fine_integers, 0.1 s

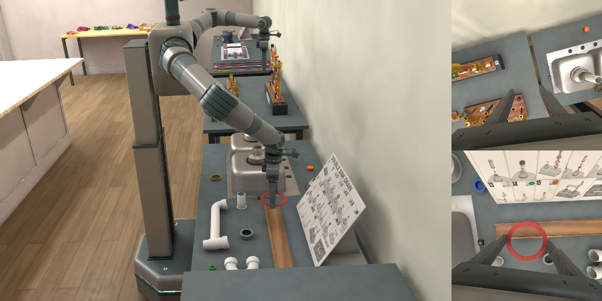R 449 -449 121, 0 0 -100, -19 -98 0, 107. L 505 499 427, 0 0 -100, -11 -99 0, 67. Base. Camera 278 -1848 984, -1 91 -42, 100 -1 -4
44914,-44897,12116,31233,-2991,37,10671,50454,49934,42723,31354,-1741,-40,6660,0,0,0

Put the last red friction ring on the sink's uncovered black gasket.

44245,-38683,15940,31229,-3121,33,10606,50464,49912,42723,31340,-1742,-26,6660,3,-16,-5
